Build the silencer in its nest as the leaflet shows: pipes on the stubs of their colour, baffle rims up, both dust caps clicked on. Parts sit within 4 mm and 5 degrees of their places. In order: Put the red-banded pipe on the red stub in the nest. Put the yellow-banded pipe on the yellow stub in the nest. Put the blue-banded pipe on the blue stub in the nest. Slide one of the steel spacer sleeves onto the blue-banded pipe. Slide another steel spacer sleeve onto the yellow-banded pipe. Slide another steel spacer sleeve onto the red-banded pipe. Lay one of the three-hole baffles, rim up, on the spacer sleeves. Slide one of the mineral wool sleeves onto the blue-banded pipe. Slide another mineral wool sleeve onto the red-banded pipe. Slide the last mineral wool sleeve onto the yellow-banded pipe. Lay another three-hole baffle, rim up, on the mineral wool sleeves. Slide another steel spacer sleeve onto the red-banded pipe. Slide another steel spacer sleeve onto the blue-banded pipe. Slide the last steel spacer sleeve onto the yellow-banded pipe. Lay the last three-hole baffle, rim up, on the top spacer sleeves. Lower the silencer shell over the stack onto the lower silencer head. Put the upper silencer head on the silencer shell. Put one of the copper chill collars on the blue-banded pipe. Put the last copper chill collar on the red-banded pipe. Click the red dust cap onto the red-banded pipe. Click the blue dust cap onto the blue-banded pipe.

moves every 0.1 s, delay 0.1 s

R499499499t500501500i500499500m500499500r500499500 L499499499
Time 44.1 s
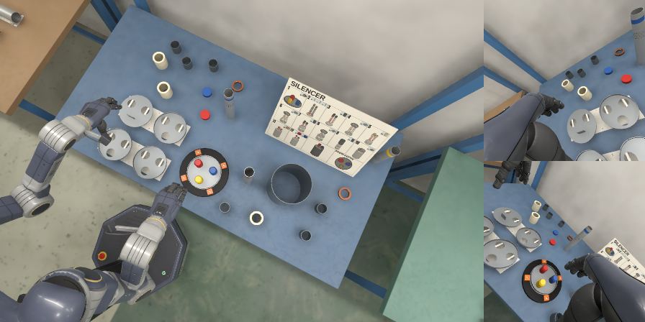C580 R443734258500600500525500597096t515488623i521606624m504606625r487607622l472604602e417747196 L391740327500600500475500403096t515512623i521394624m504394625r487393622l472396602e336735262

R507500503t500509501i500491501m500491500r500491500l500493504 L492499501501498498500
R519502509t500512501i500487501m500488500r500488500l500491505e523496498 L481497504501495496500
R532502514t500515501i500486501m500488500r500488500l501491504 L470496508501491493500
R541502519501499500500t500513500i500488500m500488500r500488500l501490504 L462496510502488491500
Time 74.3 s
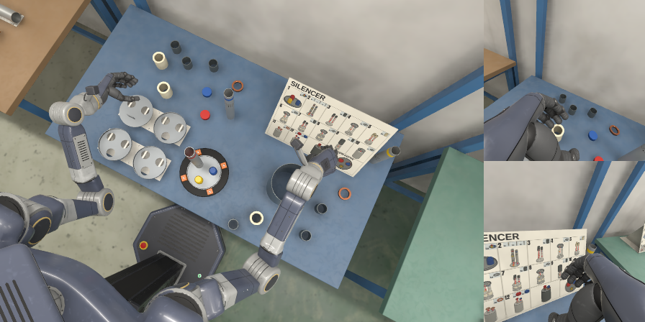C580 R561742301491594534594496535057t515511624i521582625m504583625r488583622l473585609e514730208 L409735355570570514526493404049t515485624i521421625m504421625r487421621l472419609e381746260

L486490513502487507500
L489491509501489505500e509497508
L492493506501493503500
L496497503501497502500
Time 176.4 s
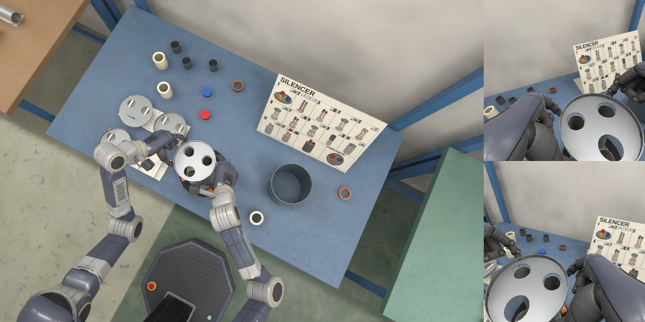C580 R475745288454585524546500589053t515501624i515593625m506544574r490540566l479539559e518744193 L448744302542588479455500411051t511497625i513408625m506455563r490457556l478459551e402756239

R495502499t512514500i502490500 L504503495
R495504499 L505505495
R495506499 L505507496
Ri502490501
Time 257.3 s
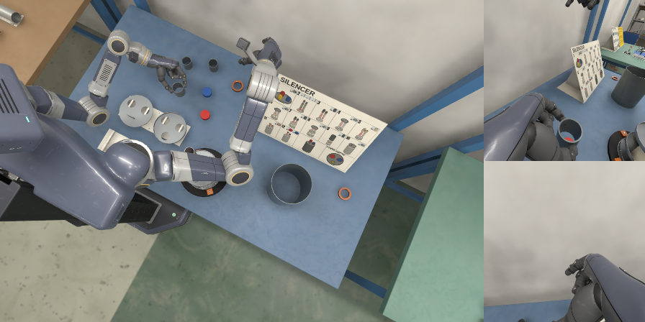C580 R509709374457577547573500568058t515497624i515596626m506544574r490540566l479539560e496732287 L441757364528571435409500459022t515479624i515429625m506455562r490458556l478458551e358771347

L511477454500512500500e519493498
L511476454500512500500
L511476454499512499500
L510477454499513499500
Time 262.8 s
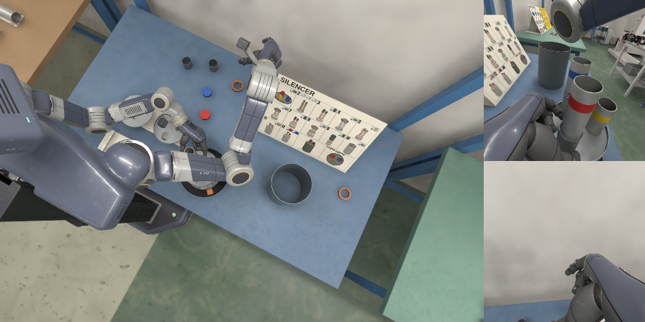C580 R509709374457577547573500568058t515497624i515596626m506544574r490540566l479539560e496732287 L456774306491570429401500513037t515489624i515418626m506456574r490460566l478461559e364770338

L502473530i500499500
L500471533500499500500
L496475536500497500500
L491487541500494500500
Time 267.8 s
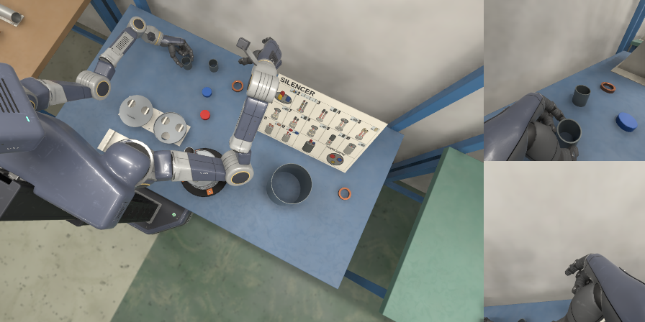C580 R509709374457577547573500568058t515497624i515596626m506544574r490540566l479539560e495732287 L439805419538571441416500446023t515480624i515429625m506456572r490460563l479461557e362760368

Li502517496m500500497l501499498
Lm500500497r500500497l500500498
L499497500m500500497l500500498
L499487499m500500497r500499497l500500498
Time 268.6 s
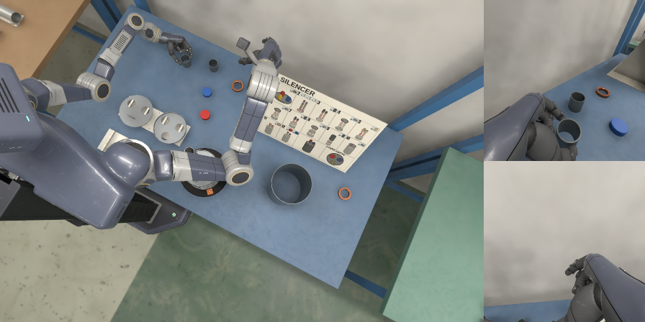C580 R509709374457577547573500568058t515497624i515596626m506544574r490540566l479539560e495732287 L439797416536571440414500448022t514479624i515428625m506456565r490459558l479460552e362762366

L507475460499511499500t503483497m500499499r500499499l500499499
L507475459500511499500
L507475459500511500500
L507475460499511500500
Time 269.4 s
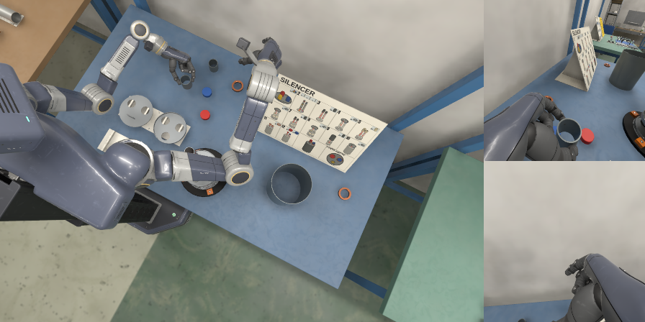C580 R509709374457577547573500568058t515497624i515596626m506544574r490540566l479539560e495732287 L445775380515571431402500479023t515479624i515428625m506455563r490458556l478458551e364765356

L506479465499509500500
L504483473499508500500
L502488481500506500500
L500493490
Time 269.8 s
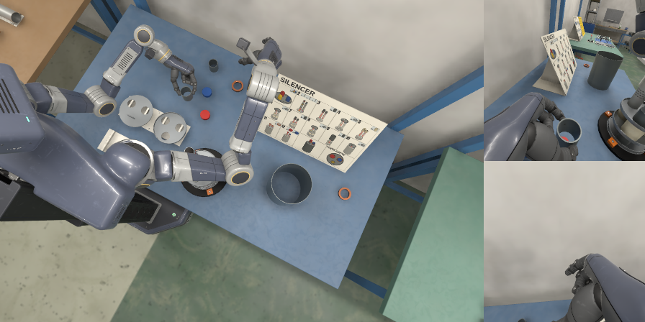C580 R509709374457577547573500568058t515497624i515596626m506544574r490540566l479539560e496732287 L448767365505571429400500493023t515479624i515428625m506455563r490458556l478458551e367765355

hold
hold
hold
B499496500
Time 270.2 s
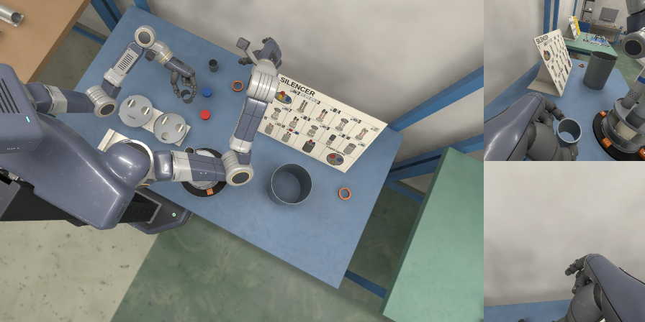C580 R509709374457577547573500568058t515497624i515596626m506544574r490540566l479539560e495732287 L448765362503571429400500495023t515479624i515428625m506455563r490458556l478458551e368764354

B498485500
B496471500
B495463499
B495465499
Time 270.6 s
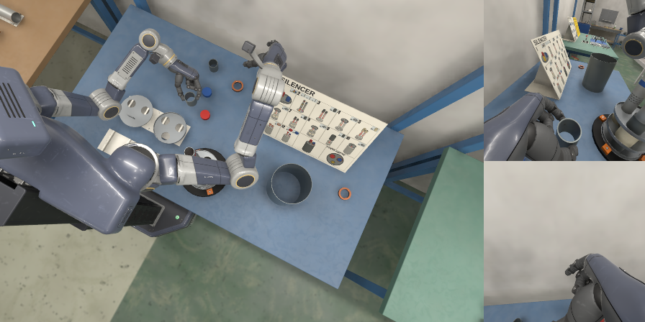C580 R514709370457577547573500568058t515497624i515596626m506544574r490540566l479539560e501732283 L454765358504570429400500495023t515479624i515428625m506455563r490458556l478458551e373764350

B497475499
R494498503500500500500
R489496506
hold
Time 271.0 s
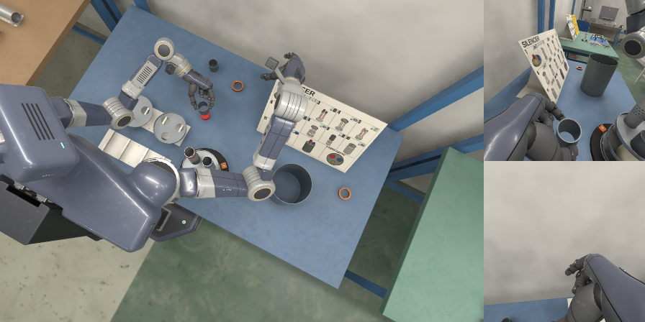C580 R525709363456576548574500568058t515497624i515596626m506544574r490540566l479539560e510732276 L464765351503571430400499496023t515479624i515428625m506455563r490458556l478458551e382764344

hold
hold
hold
hold
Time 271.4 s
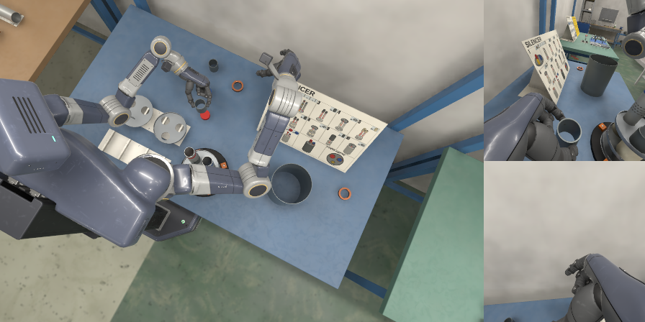C580 R523709364457576548574500568058t515497624i515596626m506544574r490540566l479539560e509732277 L462765352503571429400500495023t515479624i515428625m506455563r490458556l478458551e382764344

hold
hold
hold
L502491487500503500500
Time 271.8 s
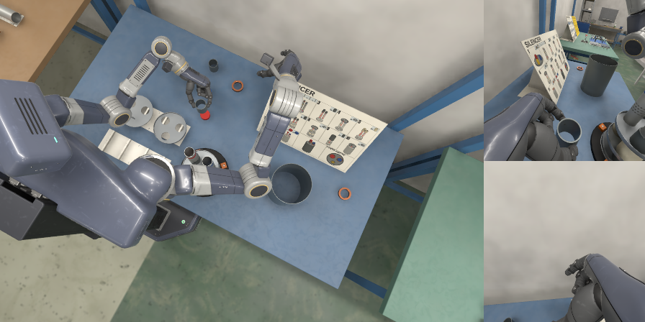C580 R523709364457577547574500568058t515497624i515596626m506544574r490540566l479539560e510732277 L462765353503571429400500495023t515479624i515428625m506455563r490458556l478458551e382764344

L505481475500506500500
L506473466500509500500
L506469460500510500500
L506468458500511500500
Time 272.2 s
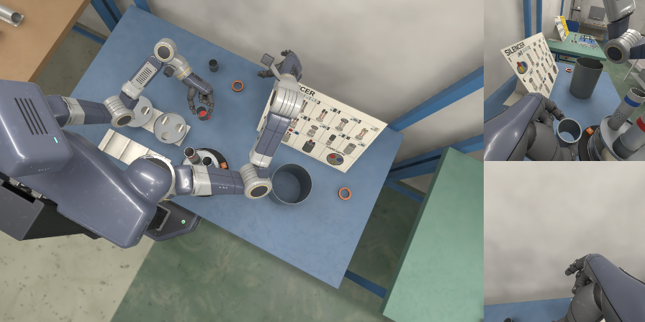C580 R523709364456576548574500568058t515497624i515596626m506544574r490540566l479539560e510732277 L464756341496571429400500506023t515479624i515428625m506455563r490458556l478458551e385763344

L507467458500512500500
L507467458500511500500
L507468457500511500500
L507471455499512499500
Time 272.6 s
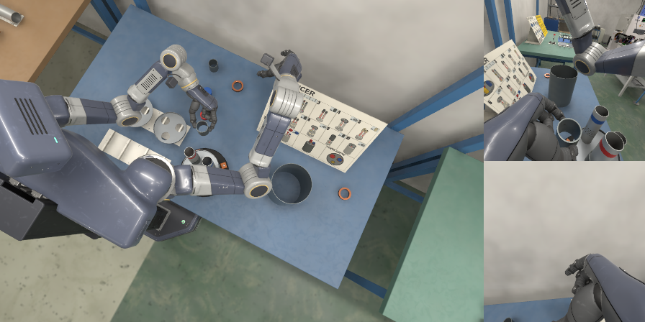C580 R523709364456576548574500568058t515497624i515596626m506544574r490540566l479539560e510732277 L467742322483571432403499523023t515479624i515428625m506455563r490458556l478458551e395757342

L508476453499512499500
L508485453500512500500
L506494457500511500500
L503504472500507500500
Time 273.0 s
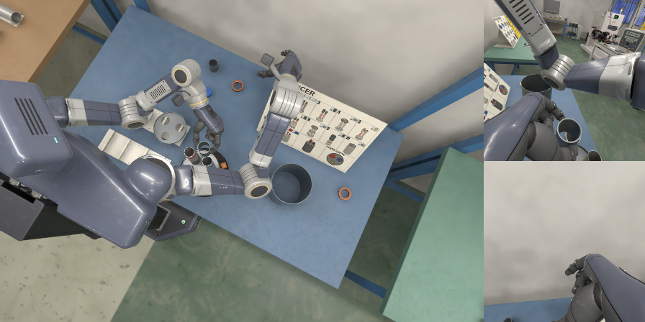C580 R523709364457576548574500568058t515497624i515596626m506544574r490540566l479539560e510732277 L471734302471571436409499541023t515479624i515428625m506455563r490458556l478458551e404749337

L501511487499503500500
L499509496499501499500
hold
hold
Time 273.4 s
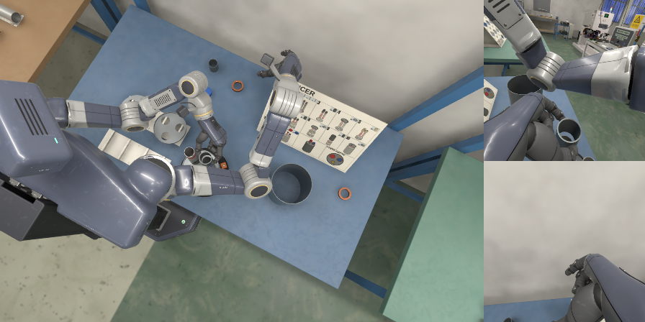C580 R523709364457577547574500568058t515497624i515596626m506544574r490540566l479539560e510732277 L472737296467570437411500546023t515479624i515428625m506455563r490458556l478458551e405749334

hold
L499502499501500500500
L499506499501500501500
L498508500501500501500
L498509500
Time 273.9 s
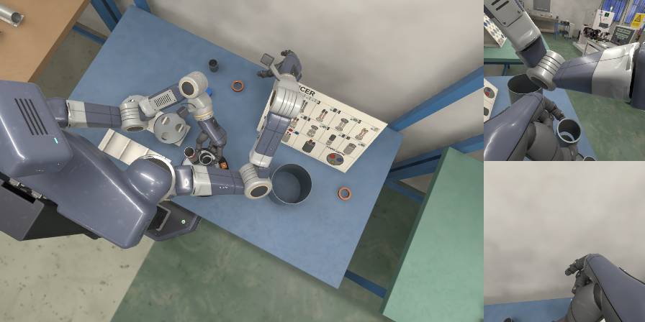C580 R523709364456576548574500568058t515497624i515596626m506544574r490540566l479539560e510732277 L472738296467571437411499546023t515479624i515428625m506455563r490458556l478458551e405749334

L498515500
L499522499
L499527499
L498529500
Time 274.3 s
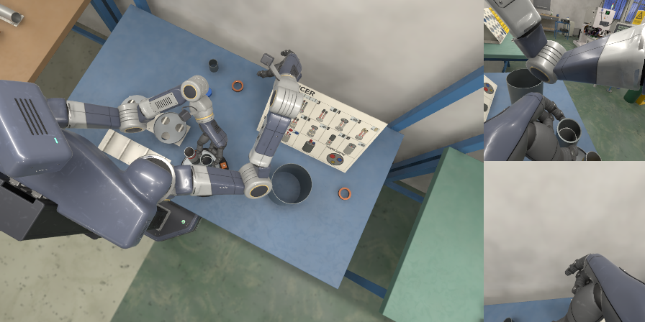C580 R523709364456576548574500568058t515497624i515596626m506544574r490540566l479539560e510732277 L472745296467571438411499546023t515479624i515428625m506455563r490458556l478458551e402752334

L498530500
L499530500
L499530500
L498529500
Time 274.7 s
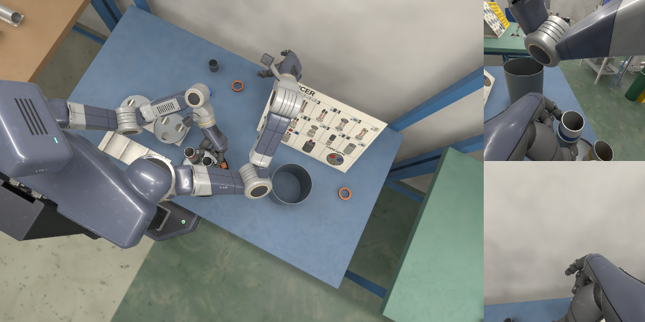C580 R523709364456576548574500568058t515497624i515596626m506544574r490540566l479539560e510732277 L472759296467571438411499546023t515479624i515428625m506455563r490458556l478458551e397757333

L498527500
L499523500
L499517499
L498511499
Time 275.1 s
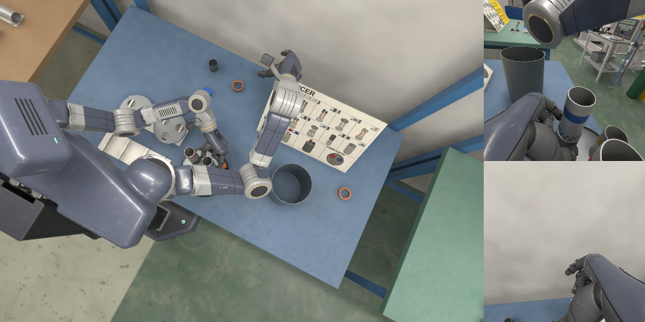C580 R523709364457576548574500568058t515497624i515596626m506544574r490540566l479539560e510732277 L472771296467571438411499546023t515479624i515428625m506455563r490458556l478458551e394760332

L498505500
hold
hold
hold
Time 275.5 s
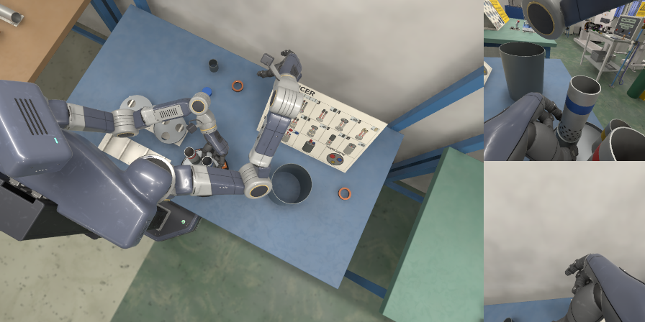C580 R523709364456576548574500568058t515497624i515596626m506544574r490540566l479539560e510732277 L471775296467571438411499546023t515479624i515428625m506455563r490458556l478458551e393761332

L499499499t501491499i501508499
Lt501500500i500501500
Lt500502500i500499500
Lt500503500i500498500
Lt500503500i500497500
Lt500507500i500492500m500501503r500501502l500501501
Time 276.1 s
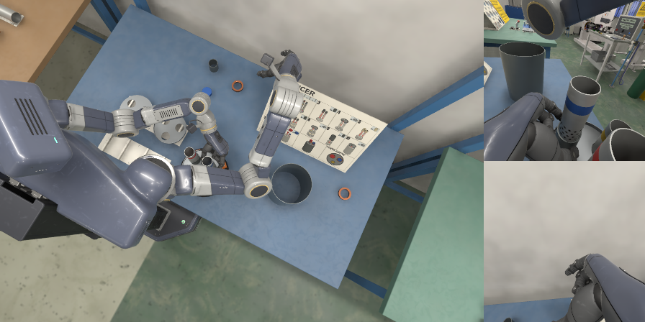C580 R523709364456576548574500568058t515497624i515596626m506544574r490540566l479539560e510732277 L472775296467571438411499546026t515482624i515426626m506455563r490458556l478458551e393761332

Lt500506500m500501506l501503503
Lt500504500r500501506l501502505
Lm500500506
Lm500500506l500500502
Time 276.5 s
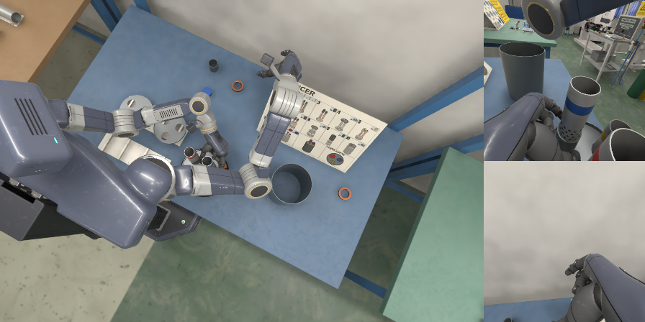C580 R523709364456576548574500568058t515497624i515596626m506544574r490540566l479539560e510732277 L472775296467571438411499546036t515488624i515419626m506456568r490459559l479461554e393761332

Lr500500502l500500502
Lr500500502
Lm500500501r500500502l500500502
Lr500500502l500500502
Lr500500502
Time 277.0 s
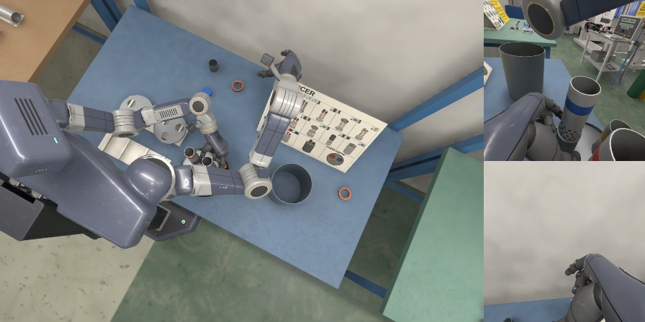C580 R523709364456576548574500568058t515497624i515596626m506544574r490540566l479539560e510732277 L472775296467571438411499546036t515489624i515418626m506456574r490459564l478461558e393761332

L502496506t500504500i500496500l501500502
L507490516
L511481523t500503500
L513472527
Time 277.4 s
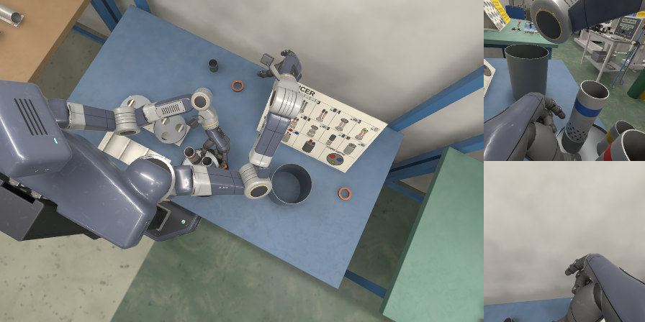C580 R523709364457576548574500568058t515497624i515596626m506544574r490540566l479539560e510732277 L474772301467571438411498546041t515492624i515415626m506456574r490459566l479461560e395759333

L509469529500497499500
L502473530500492499500
L496484530500487500500
L492499531500484500500
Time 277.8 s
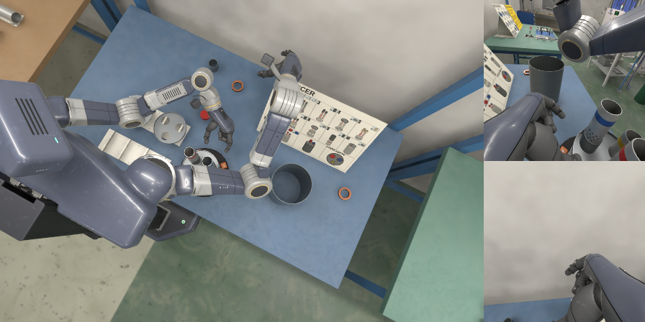C580 R523709364456576548574500568058t515497624i515596626m506544574r490540566l479539560e510732277 L478760314473571435407499538042t515492625i515415626m506456574r490459566l479461560e400753339

L490508531500483500500
L490510530500482500500
L490511530500482500500
L490511531500482500500
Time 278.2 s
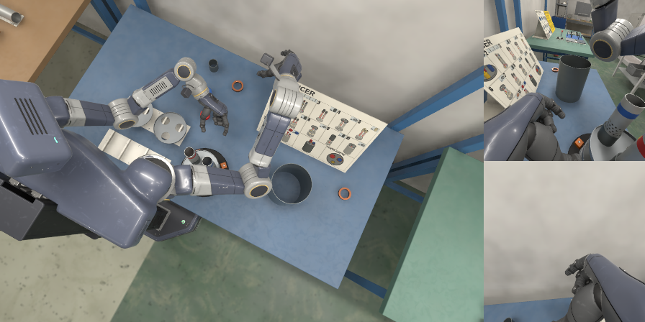C580 R523709364456576548574500568058t515497624i515596626m506544574r490540566l479539560e510732277 L475763328491571430401499511042t515492625i515415626m506456574r490459566l479461560e391760340

L490510530500482500500
L490510530501483500500
L490510530501483500500
L490510530500482500500
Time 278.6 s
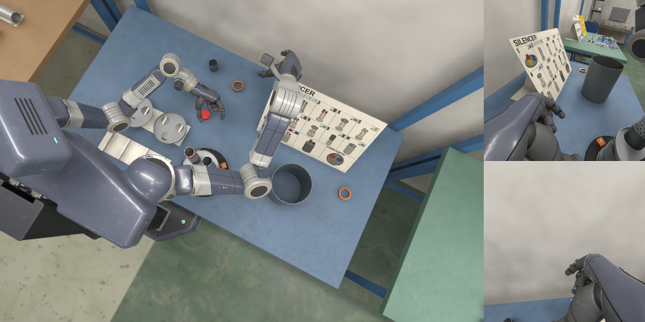C580 R523709364456576548574500568058t515497624i515596626m506544574r490540566l479539560e510732277 L472768342511571431401499484042t515492625i515415626m506456574r490459566l479461560e382766339

L490511530500482500500
L490511529500482499500
L490510529500482499500
L490510529501483500500
